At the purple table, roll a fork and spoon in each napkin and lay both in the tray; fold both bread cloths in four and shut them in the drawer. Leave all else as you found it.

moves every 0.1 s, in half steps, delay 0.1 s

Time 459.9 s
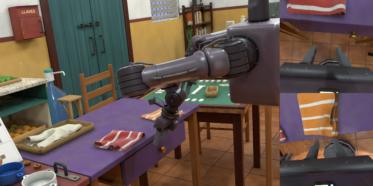C513 R539611660465592481567539563042e636531664 L506632574465590525559500581053e488547500

R461492503515502486503 L525524566e506512583
R451490500518502485500 L521530567499500496500
R446490498519500483504 L517532566498500495500
R446490498517500481500 L514532562
R449490499517500483500e397474467 L513530558499502497500
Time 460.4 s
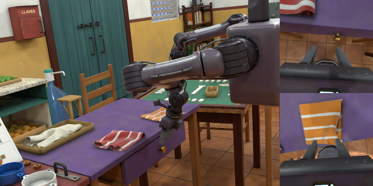C513 R527609662478597494572520567049e618526662 L511639592468592523558500581053e491551518

R460492499513500488500 L510524544499502497500
R475494498509500493500 L507514528501500498500
R491496497506500496500 L506506513501500498500
hold
R501498498500500500500
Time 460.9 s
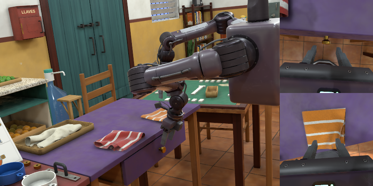C513 R519608662488599503573507568049e600522656 L513644601470593522559500581053e495554528

hold
hold
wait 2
L499498496
L498498495
hold
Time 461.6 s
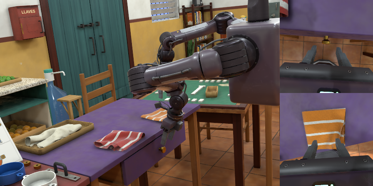C513 R519608662488599503573507568049e600522656 L513644601470593522559500581053e495554527

hold
hold
L498508499
L495518502500500500497
L492528506
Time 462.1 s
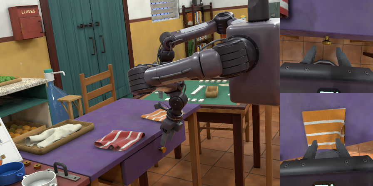C513 R519608662488599503573507568049e600522656 L512646601470593522559500581053e495555527

L488536509
L488540510
L488538509500500500494
L492530506
L495520502
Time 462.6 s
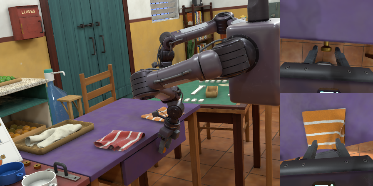C513 R519608662488599503573507568049e600522656 L509656604470593522559500581046e497559529

L497508501
hold
L501498498
hold
L501498498502500501460
L501498498502500501460
L501498498500500500460
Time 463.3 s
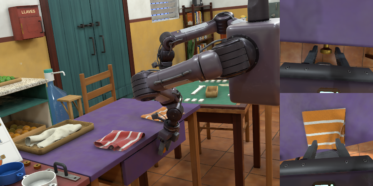C513 R519608662488599503573507568049e600522656 L509658604470593522559500581046e497560529

hold
hold
L501498498500500500463
hold
hold
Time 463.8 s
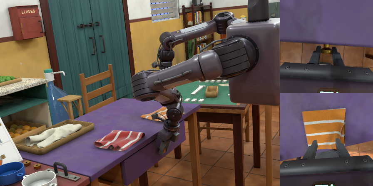C513 R519608662488599503573507568049e600522656 L508658604470593522559500581029e497560529

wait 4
L503498499
L505498498
L508498494
L513498492
R503496497 L520498486500500500500
L528498480
L538498476
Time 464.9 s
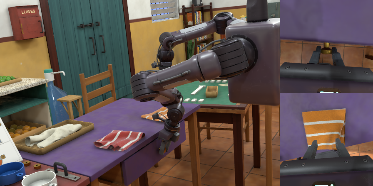C513 R519608662488599503573507568049e600522656 L509658603469592523559500581029e497560529

L542498471
L547498468
L547498468
L550498467
L551500465
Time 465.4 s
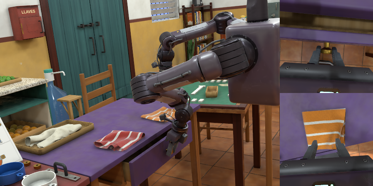C513 R519608662488599503573507568049e600521657 L518658597468592523558500581029e497563527

L551500465
L553500466
L553500464
L553500464
L553500466
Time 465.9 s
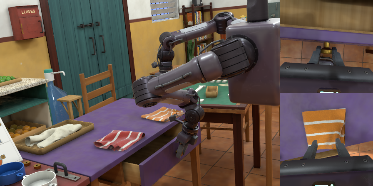C513 R519608662488599503573507568049e600521656 L528658590468592523558500581029e498565527

L553500466
L553500466
L551500465
L551500465
L547500468
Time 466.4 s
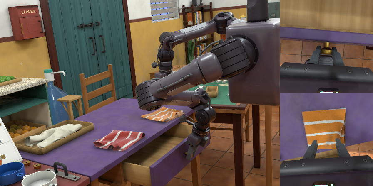C513 R519608662488599503573507568049e600521656 L538658583468592523558500581029e501570529

L547500470
L544500471
L541500474
L538500476
L533500478
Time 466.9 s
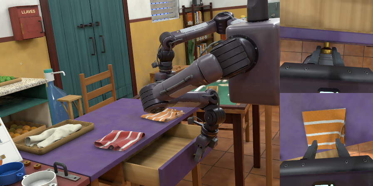C513 R519608662488599503573507568049e600521656 L545658578468592523558500581029e504573532

L528500482
L522500487
hold
hold
L517500489
L521500488
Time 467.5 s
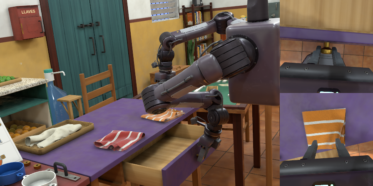C513 R519608662488599503573507568049e600522656 L547658576468592523558500581029e506574533

L524500485
L524500485
L524500485
L525500483
L525500483
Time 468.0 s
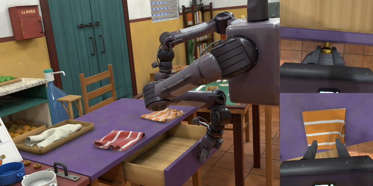C513 R519608662488599503573507568049e600522656 L550658574468592523558500581029e507572537

L524500485
L524500485
L525500483
L525500483
L524500485
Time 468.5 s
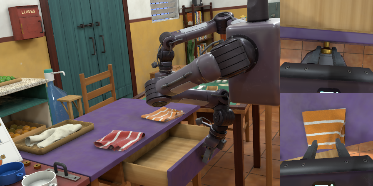C513 R519608662488599503573507568049e600522656 L552658573468592523558500581029e508570540

L524500485
L524500485
L524500485
L524500485
L524500485e507480522
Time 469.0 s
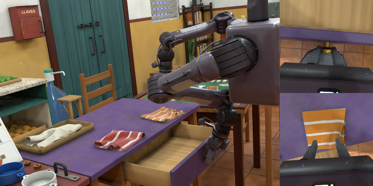C513 R519608662488599503573507568049e600522656 L555658571468592523558500581029e511568545

hold
hold
hold
L513500494499500497520e495492502
L510500495e494486504
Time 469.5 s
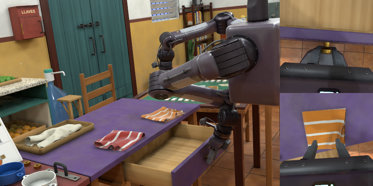C513 R519608662488599503573507568049e600522656 L556658570468592523559501581029e512564548

L508500496e494490500
hold
hold
hold
hold
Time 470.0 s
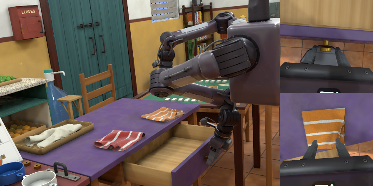C513 R519608662488599503573507568049e600522656 L557658570469592522559500581049e512563549

hold
hold
hold
L501488496498500495500e487480495
L501476496493500489500e476464489
L499464496488500485500e467448484
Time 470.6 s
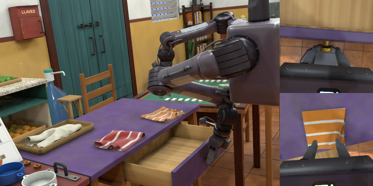C513 R519608662488599503573507568049e600522656 L557656570471594521559500581049e511562549

L498452495488500481500e463428478
L495444490488502481500e466410477
L491442484489502483500e468410471
L487442483490500486500e468430459
L483442481491500488500e468448448
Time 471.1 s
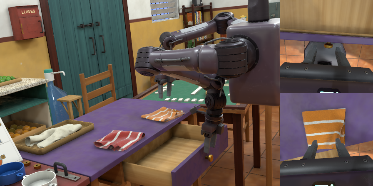C513 R519608662488599503573507568049e600522656 L555642568487599510559500581049e503542544

L476446483493500489500
L470454489493500491500
L460464500
L449472512
L443478516502498501500
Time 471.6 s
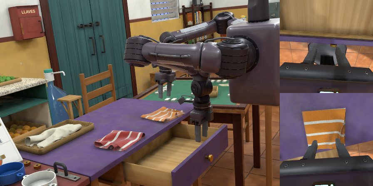C513 R519608662488599503573507568049e600522656 L546630566494600504559500581049e495530529

L441480517501500503500
L441480517501500503500
L442480520
L442478520501500503500e497482473
L443478518501500503500e498482476
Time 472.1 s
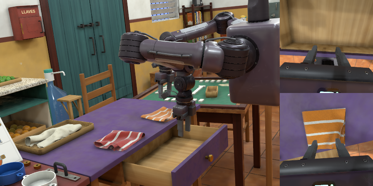C513 R519608662488599503573507568049e600522656 L529624572493600505559500581049e492525517

L442480520501500503500e499486480
L442484520
L443486522
L443488524
L444488527
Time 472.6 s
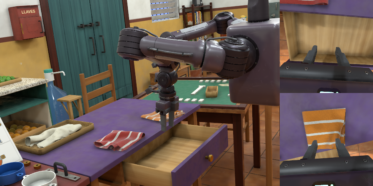C513 R519608662488599503573507568049e600522656 L513619578492600506559500581049e491522512

L444490527
L446490525
L451490523
L464492517
L477494511
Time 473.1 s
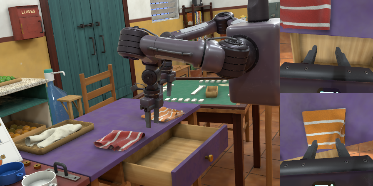C513 R519608662488599503573507568049e600522656 L498617586492600506559500581049e492521514

L488496504
L497498501
hold
hold
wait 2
R494504492 L490500503501498503500e503496510
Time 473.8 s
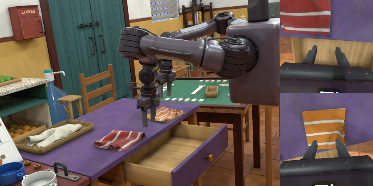C513 R519608662488599503573507568049e600522656 L496617587492600506559500581049e492521515

R486510486503500499500 L477502511501496503500
R474518478505500498500 L459502519501494503500
R465524473507500498497 L446504525503492503497
R462528469507500498500 L440506532503492503500
R461528467507500498500 L440508532503492503500
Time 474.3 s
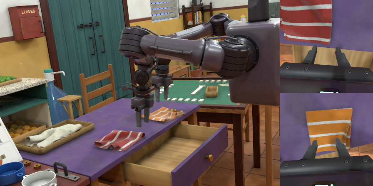C513 R512613657489599507573503568049e590524652 L486618593490599507555500584049e493522520

R465534468507500498500 L444514531503494503497
R467536473 L450520527
R476532479 L463518521
R486522486 L476512513
R494510494 L489504507
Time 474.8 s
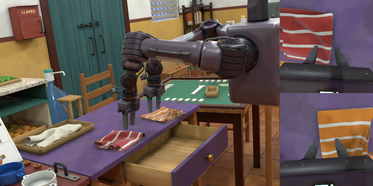C513 R503621650491599510573500568046e581529646 L472622600488599507552500586045e494526526

R501502496500500500497
R503498497500500500497
R503498499
L503500499
R503498499500500500497
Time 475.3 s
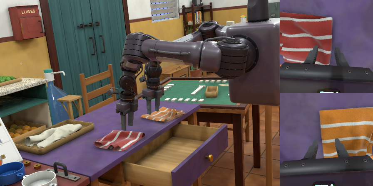C513 R502623650491599510573500568046e579530645 L471623601488599508552500586045e495527528

hold
hold
R503498499
hold
hold
L503498499
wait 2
R503504499 L503502499497500501500
R503508499503500499500 L503508497497498501500
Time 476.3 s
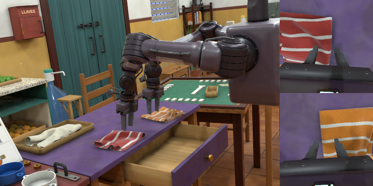C513 R502623650491599510573500568043e579530645 L471623601488599508552500586045e495527528

R503514499503500497500 L503516497497498503500
R503520499503500497500 L503520497495498502500
R503522499503500497500 L503522499494498504500
R504520499506500496500 L504520499494498504500
R505516498 L505516498
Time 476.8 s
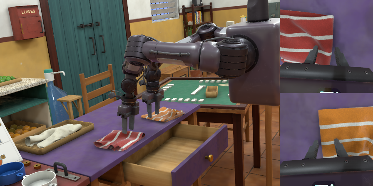C513 R502628650493599512573496568043e577533643 L471628601485599503550504586045e496530532

R503510499503500499500 L503512497497500501500
R503504499
hold
hold
hold
R503500499 L501500498
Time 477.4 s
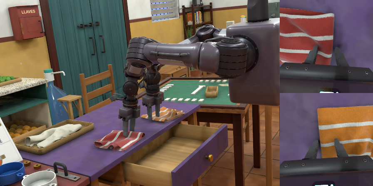C513 R502631650495599515573494568043e575534641 L472631601484599501550507586045e497531534

R503504499 L501502498
R503506499
R503504499 L503502499
hold
R503500499500500500497 L501502498500500500495
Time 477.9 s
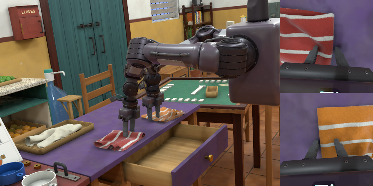C513 R502632650495599515573494568043e575535641 L472631601484599501550507586045e497532534

R502502501
R504502501500500500492 L501502496500500500490
R506500502 L499500496
R504500501500500500494 L499500496500500500495
R504502501 L499500496
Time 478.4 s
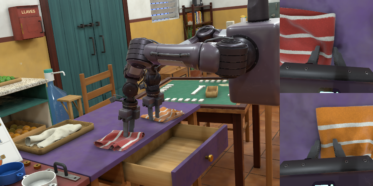C513 R503632650495599515573493568030e575535641 L471632601484599501550507586030e497532534

R506504502500500500495 L499502496500500500495
L499502496
R506504502500500500495 L501502496500500500496
R508504503 L499504496
R508504503500500500494 L499504496500500500495
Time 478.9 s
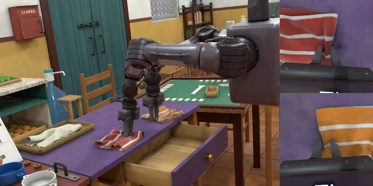C513 R503632651495599515573494568022e575535641 L471632600484599501550507586021e497532534

R508504503
R508504503500500500491 L500504494500500500491
R507504505500500500491 L498504493500500500491
R509508505501500498495 L498504493500500500493
R508508503501502498495 L500504494500500500493
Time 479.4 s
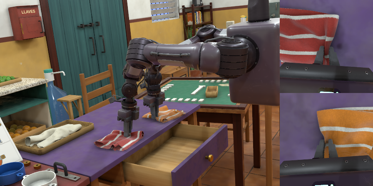C513 R504631651495599515573494568010e576535642 L470632599484599501550507586013e496532533

R506508502500502500495 L499504496500500500493
R506506502500500500500 L501504498
L503504499500500500494
L503504499500500500494
L503504499500500500494
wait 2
L503502499
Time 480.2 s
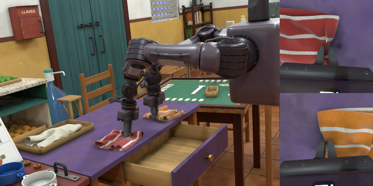C513 R504631652495599515573494568007e576534642 L470632599484599501550507586011e496532533

hold
R507508498 L501500498
R507506498 L501500498500500500495
R506504500 L503498499500500500495
R506502500 L503496499500500500495
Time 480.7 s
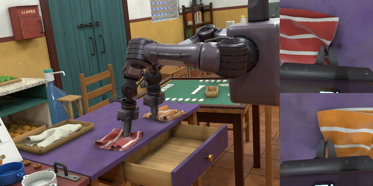C513 R504631652495599515573494568006e577534643 L470632599484599501550507586008e496532532

R507498498498500499490 L501492496
R507494498 L501488496
R506490500 L499484496
R506484500500500500500 L500482494
R506478502 L500478494
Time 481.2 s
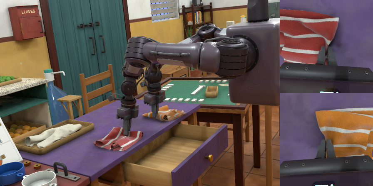C513 R505629652495599514573494568003e577533643 L470629599484599501550507586004e496531531

R508478503 L500478494
R506486500 L499486496
hold
R503498499 L503498499500500500490
hold
